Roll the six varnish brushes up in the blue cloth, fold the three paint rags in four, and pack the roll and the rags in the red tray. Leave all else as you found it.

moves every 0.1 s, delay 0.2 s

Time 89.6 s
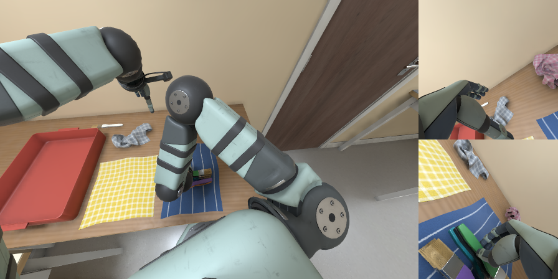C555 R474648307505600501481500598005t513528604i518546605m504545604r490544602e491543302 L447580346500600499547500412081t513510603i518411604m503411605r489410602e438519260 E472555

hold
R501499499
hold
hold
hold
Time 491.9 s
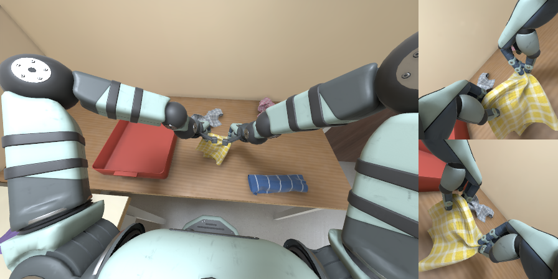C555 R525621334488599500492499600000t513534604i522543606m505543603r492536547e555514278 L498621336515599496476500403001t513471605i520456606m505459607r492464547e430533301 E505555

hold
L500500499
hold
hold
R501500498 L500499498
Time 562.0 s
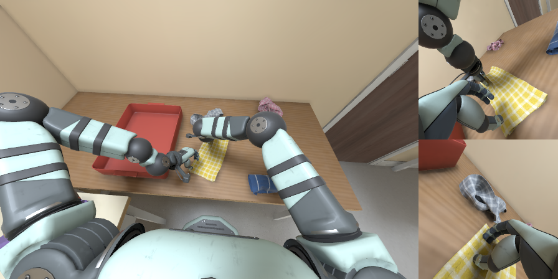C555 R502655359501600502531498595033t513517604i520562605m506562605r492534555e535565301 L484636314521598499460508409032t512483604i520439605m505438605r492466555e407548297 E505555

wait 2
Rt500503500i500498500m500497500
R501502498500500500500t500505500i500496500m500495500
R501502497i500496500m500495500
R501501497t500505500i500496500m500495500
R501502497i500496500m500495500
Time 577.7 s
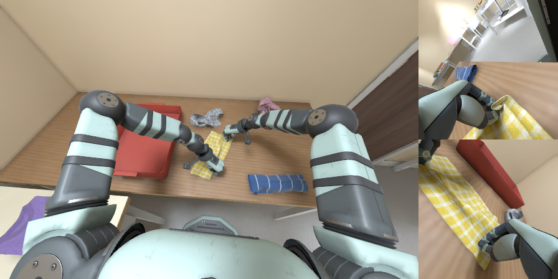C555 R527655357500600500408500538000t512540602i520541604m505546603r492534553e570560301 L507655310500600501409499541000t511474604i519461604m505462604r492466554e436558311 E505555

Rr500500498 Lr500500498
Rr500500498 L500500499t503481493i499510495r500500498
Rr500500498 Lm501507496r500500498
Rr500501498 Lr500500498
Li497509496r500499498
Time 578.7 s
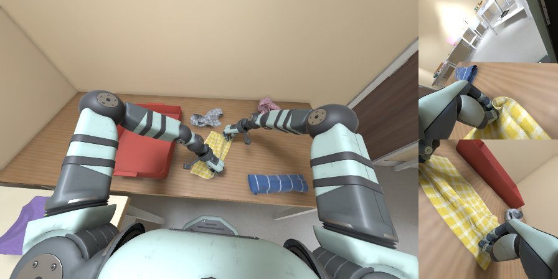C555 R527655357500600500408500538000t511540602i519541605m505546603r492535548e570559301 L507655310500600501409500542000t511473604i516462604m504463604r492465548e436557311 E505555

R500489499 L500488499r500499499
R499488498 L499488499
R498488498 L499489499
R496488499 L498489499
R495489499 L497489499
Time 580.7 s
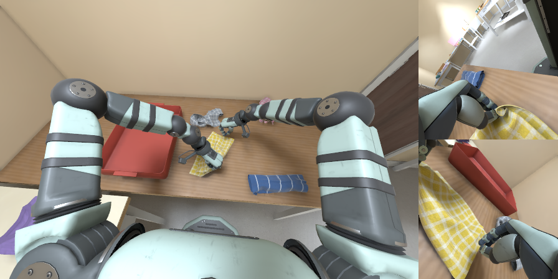C555 R522643357500600500408500538006t512532604i520548606m505553605r492534553e568550299 L505643310500600500409500542000t511473604i516462604m504463604r491464547e431548308 E505555

Ri499503500
hold
hold
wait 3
R503500496501501501500
R506501493501501502500
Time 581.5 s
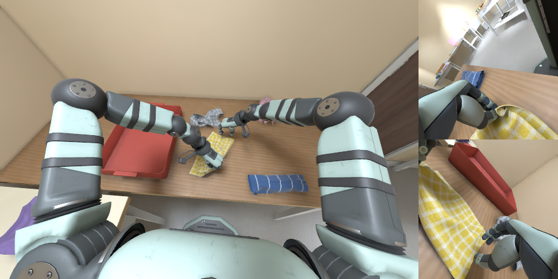C555 R522643357500600500408500538028t512519605i520559606m505559606r492534555e568550299 L505643310500600500409500542000t511473604i516462604m504463604r491464547e431548308 E505555

R507502492501501502500 L500499499
R508503492501502501500
R507503492501502501500
R507504493500502502500
R506505494500502502500
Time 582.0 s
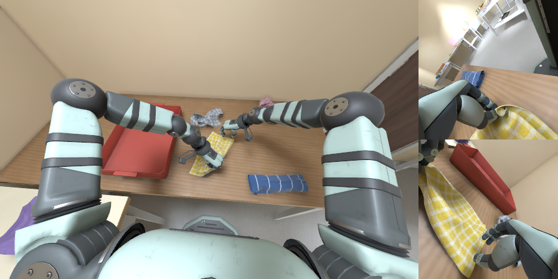C555 R525644355498600502409497540028t512519605i520559606m505559606r492534555e571549298 L505643310500600500409500542000t511473604i516462604m504463604r491464547e431548308 E505555

R505506494501502502500
R505506496501502502500
R504506497501502501500
R502507498
R501508499
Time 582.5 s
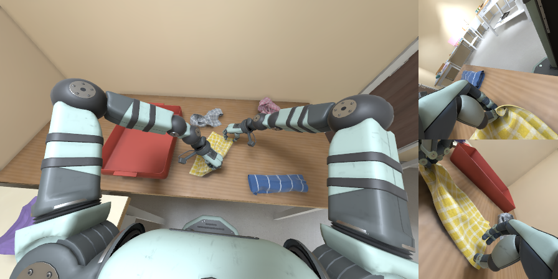C555 R528647352494600503410494544028t512519605i520559606m505559606r492534555e576551297 L505643310500600500409500542000t511473604i516462604m504463604r491464547e431548308 E505555

R501508499
R501508499
R500508499
R500507499
R500504499
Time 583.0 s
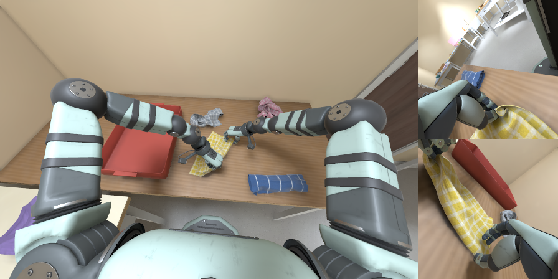C555 R529652352494600503411493545028t512519605i520559606m505559606r492534555e576554298 L505643310500600500409500542000t511473604i516462604m504463604r491464547e431548308 E505555

hold
hold
R500500499
R500501499499500500500
hold
hold
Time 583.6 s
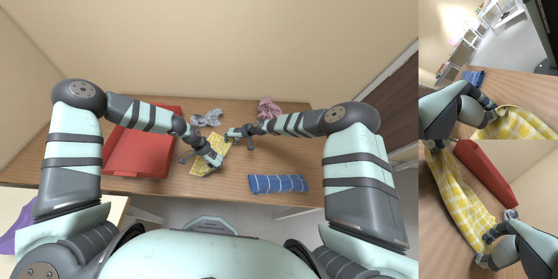C555 R529654352494600503411493545028t512519605i520559606m505559606r492534555e576556299 L505643310500600500409500542000t511473604i516462604m504463604r491464547e431548308 E505555

hold
R500500498
R500501498
R500501499
R499501500
R499502499
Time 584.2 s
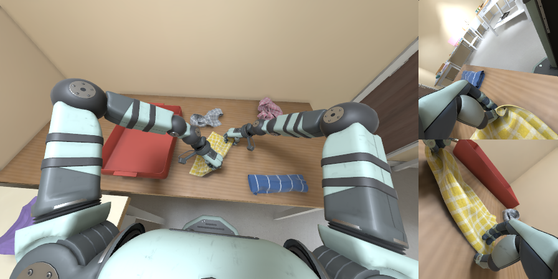C555 R529655352494600502411494545028t512519605i520559606m505559606r492534555e576556299 L505643310500600500409500542000t511473604i516462604m504463604r491464547e431548308 E505555

hold
hold
R500502499
Rt501501500
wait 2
Rt500504500i500495500m500496500
Rt500505500i500493500m500495500
Ri500493500m500494500
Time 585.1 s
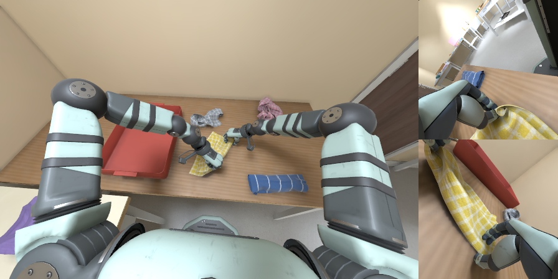C555 R529655352494600502411494545029t513518604i520559606m505559605r492534555e575557299 L505643310500600501409500542000t511473604i516462604m504463604r491464547e431548308 E505555

Rt500506500i500493500m500494500
Rt500506500i500493500m500494500
Rt500506500i500493500m500494500
Rt500507499i500492499m500494499
R500501498t500508499i500492498m500494499
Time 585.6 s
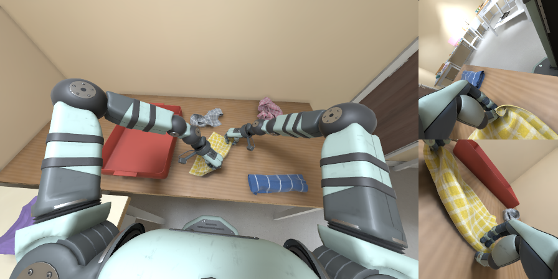C555 R529655352494600502411494545016t513522605i520549606m505551606r492534555e575557299 L505643310500600501409500542000t511473604i516462604m504463604r491464547e431548308 E505555

Ri500493498m500494499
R500501499t500507500m500495500
R500502499t500502499m500495500
R500502499m500494500
Rt500507499i499499500m500499499
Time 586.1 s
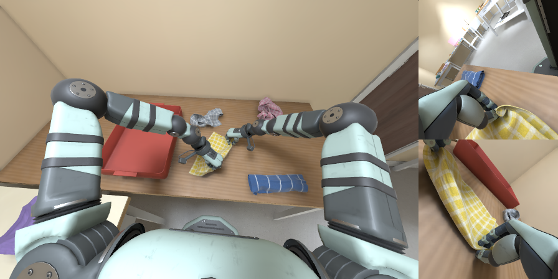C555 R529655352494600503411494545005t512525606i521540605m505544606r492534555e576557299 L505643310500600501409500542000t511473604i516462604m504463604r491464547e431548308 E505555

Rt501515496i498498499m500497497r500500499
Rt502522494i497495498m499494496r500500497
Rt503524491i497492496m499491495
hold
Rt503522491r500500498
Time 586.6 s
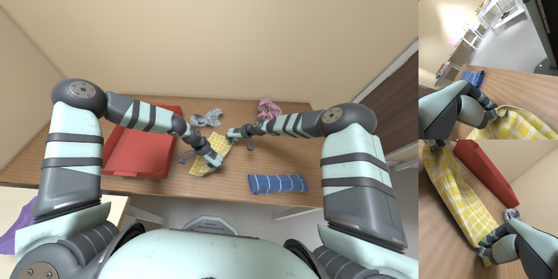C555 R529655352494600502411494545000t512530605i519540605m505541604r492534553e575557299 L505643310500600501409500542000t511473604i516462604m504463604r491464547e431548308 E505555

Rr500500498
Rr500500498
Rr500500498
R500502499r500500498
Rr500501498
hold
Rr500501499
Rr500501499
hold
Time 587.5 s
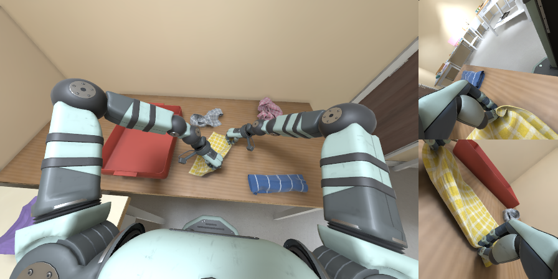C555 R529655352494600503411494545000t512531605i520540605m507541604r492535548e575557299 L505643310500600501409500542000t511473604i516462604m504463604r491464547e431548308 E505555

Rr500501499
R500501498
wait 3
R500496499
R500493499
R500491499
R500489498
R499488499500499499500
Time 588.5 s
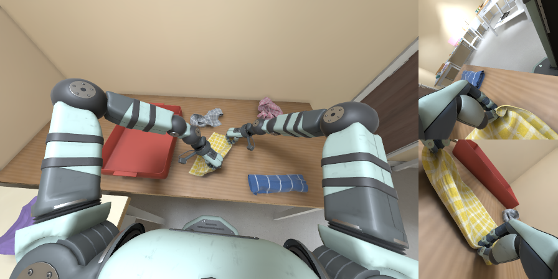C555 R529654352494600502411494545000t512531605i520540605m507541605r492536547e576556299 L505643310500600500409500542000t511473604i516462604m504463604r491464547e431548308 E505555

R498488500500498498500
R496488501500497498500
R494489502499497498500
R493490503499497498500
R493491503499498498500
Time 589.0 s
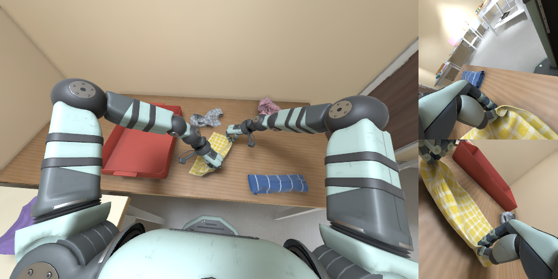C555 R528648352496600502409496542000t512531605i520540605m507541605r492536547e574551298 L505642310500600500409500542000t511473604i516462604m504463604r491464547e431548308 E505555

R492491503499498498500
R493492502500498498500
R495495501500499499500
hold
R500500499
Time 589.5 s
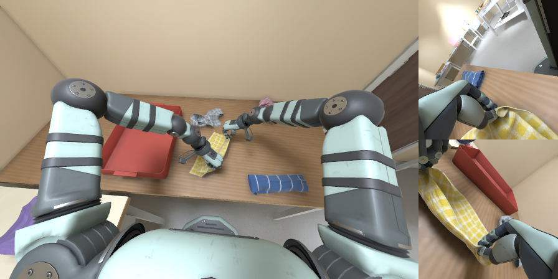C555 R524643354500600500408500538000t512531605i520540605m507542605r492536547e570548298 L505643310500600500409500542000t511473604i516462604m504463604r491464547e431548308 E505555

hold
R500499499 L500499499
R495495500500499500500 L498495499500498500500
R490490502500497500500 L495491499500497500500
R487488503501496500500 L494489499500497500500
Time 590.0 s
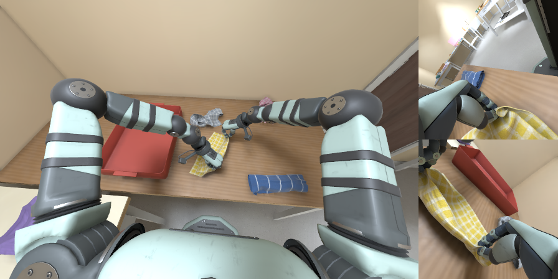C555 R524643354500600500407500538000t512531605i520540605m507542605r492536547e569548298 L505642310500600500409500541000t511473604i516462604m504463604r491464547e431548308 E505555

R486487503500496500500 L493488499500496500500
R486486503500496500500 L493487499500496500500
R485486503500496500500 L493486499500496500500
R484485503500496500500 L493485498500496500500
R484484503500496500500 L492485499499495500500
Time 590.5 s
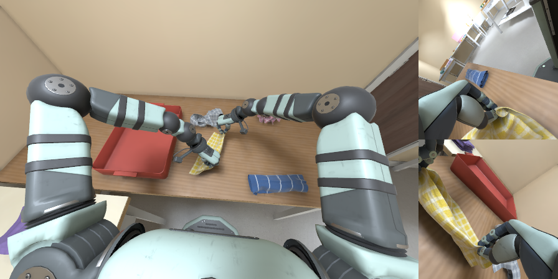C555 R517636357500600500405500531000t512531605i520540605m507542605r492536547e565547299 L501636310500600500406500535000t511473604i516462604m504463604r491464547e426544305 E505555

R483483502501495500500 L492485499499495500500
R483483502501495500500 L492484499500494500500
R483484502500494500500 L492484498500494500500
R484484502500494500500 L492484499500493500500
R484485501500495500500 L492485499500493500500
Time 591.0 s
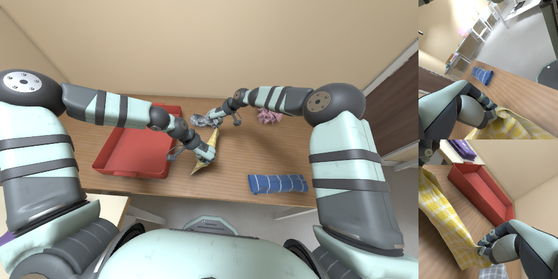C555 R507628359500600500403500522000t512531605i520540605m507542605r492536547e559545299 L497628310500600500403500525000t511473604i516462604m504463604r491464547e420539300 E505555

R485485501500495500500 L492485499500494500500
R486486501500495500500 L493486499500494500500
R487486501500495500500 L494487498500494500500
R488487500500496500500 L494487499500495500500
R490489500500496501500 L495489499500496500500
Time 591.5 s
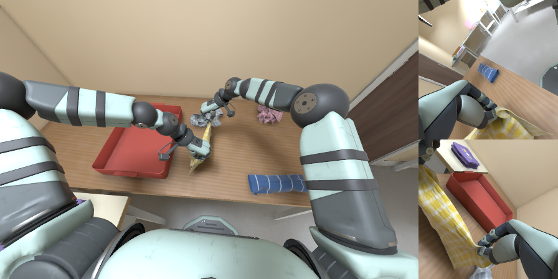C555 R499620361500600500401500512000t512531605i520540605m507542605r492536547e554546299 L493620310500600500401500513000t511473604i516462604m504463604r491464547e412535294 E505555

R494493499 L497494498
hold
L501499499
hold
hold
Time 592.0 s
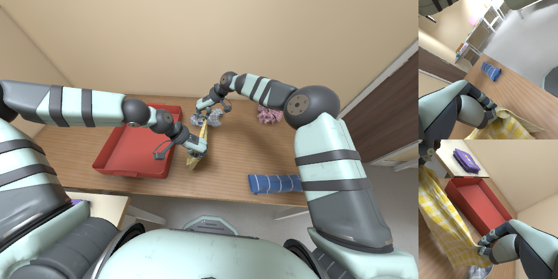C555 R495616361500600500400500508000t512531605i520540605m507542605r492536547e551547300 L490616310501600500400501508000t511473604i516462604m504463604r491464547e409533290 E505555

hold
hold
R502499499
hold
hold
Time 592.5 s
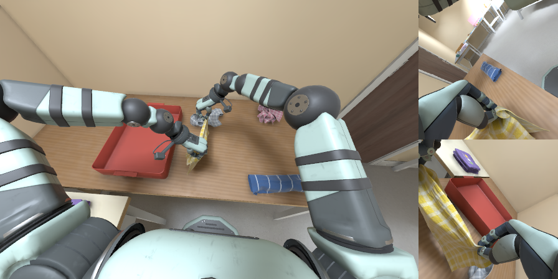C555 R495616361500600500400500508000t512531605i520540605m507542605r492536547e551547300 L491616310500600500400501508000t511473604i516462604m504463604r491464547e409533290 E505555

hold
hold
L501499498
hold
hold
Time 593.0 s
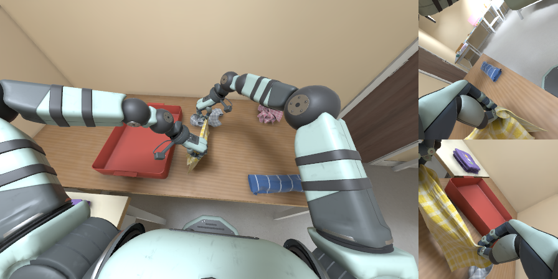C555 R495616361500600500400500508000t512531605i520540605m507542605r492536547e551547300 L491616310500600500400501508000t511473604i516462604m504463604r491464547e409533290 E505555

hold
hold
hold
hold
hold
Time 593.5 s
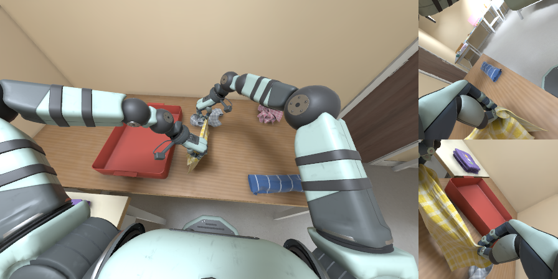C555 R495616361500600500400500508000t512531605i520540605m507542605r492536547e551547300 L491616310500600500400501508000t511473604i516462604m504463604r491464547e409533290 E505555

hold
hold
hold
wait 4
R503504498501500500500 L504505498500499501500
R505510498501500501500 L506510498501499503500e510504510
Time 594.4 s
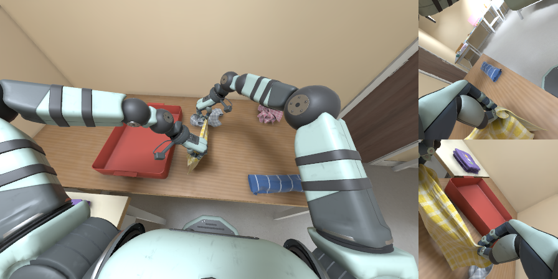C555 R495616361500600500400500508000t512531605i520540605m507542605r492536547e551547300 L491616310500600500400501508000t511473604i516462604m504463604r491464547e409533290 E505555

R507512499 L508512498501500504500
R509512498500500502500 L510512498501500504500
R511511498501500504500 L512512498501500505500
R513511498501500504500 L513512498500500506500
R515511497500500504500 L515512498500500506500
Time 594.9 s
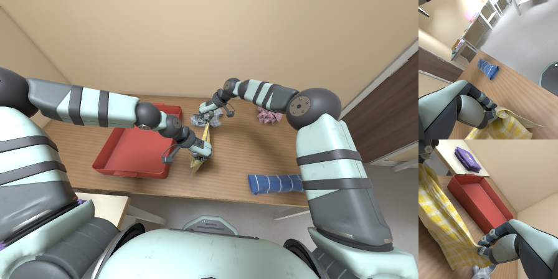C555 R498622361497600500400497508000t512531605i520540605m507542605r492536547e553549300 L494622309494600501400494507000t511473604i516462604m504463604r491464547e415534294 E505555

R515512498500500505500 L515512498501500506500
R515513498501500505500 L515512498501500507500
R515513497501500505500 L515514497501500508500
R515513498500500505500 L515515497501500508500
R515514498500500506500 L515514498501500507500
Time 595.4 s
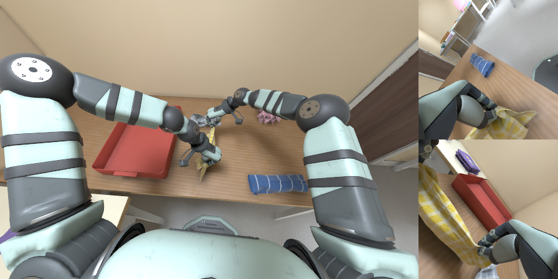C555 R505629360488599502401488508000t512531605i520540605m507542605r492536547e560553301 L501629309482598501402482507000t511473604i516462604m504463604r491464547e430533300 E505555

R515514498501500506500 L515514498501500507500
R515514498501500505500 L515514498501500508500
R515514498501500505500 L515515497500500508500
R515514498500499505500 L515515497500500507500
R515514498500500504500 L514514498501500506500
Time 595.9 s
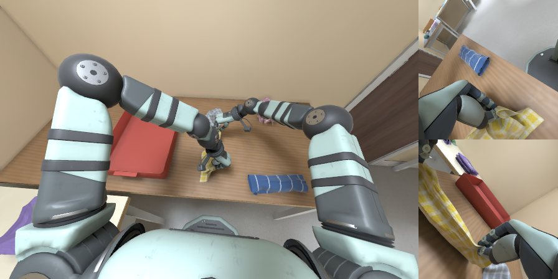C555 R513637360478598502403478508000t512531605i520540605m507542605r492536547e568561301 L509637308467594503406467507000t511473604i516462604m504463604r491464547e449535304 E505555

R514513498501500504500 L514514498501499506500
R513512498501500505500 L514513498501499506500
R514512497500500504500 L513512497501500506500
R514511497500500503500 L513511498500500505500
R513510498501500503500 L513511498500500505500
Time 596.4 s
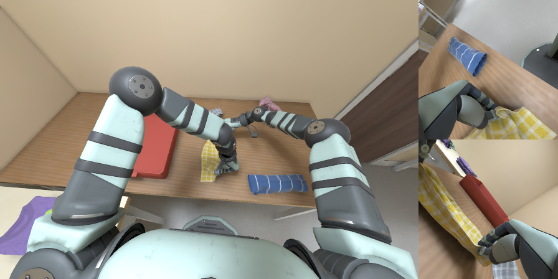C555 R521645359469595503405469507000t512531605i520540605m507542605r492536547e575571300 L517645308456590503411456506000t511473604i516462604m504463604r491464547e466540304 E505555

R512509498501500503500 L512510498501500504500
R512508498500500502500 L512508498501500503500
R511507498500500502500 L511507498500500503500e515514498
R509506498500500502500 L510506498500500503500e511516500
R506503499 L506504499e507511500
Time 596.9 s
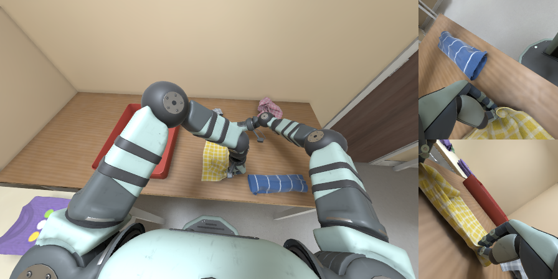C555 R528651359464593503407464507000t512531605i520540605m507542605r492536547e578579299 L524651307448586504415448506000t511473604i516462604m504463604r491464547e478546302 E505555

L501501499
hold
hold
hold
R499499498
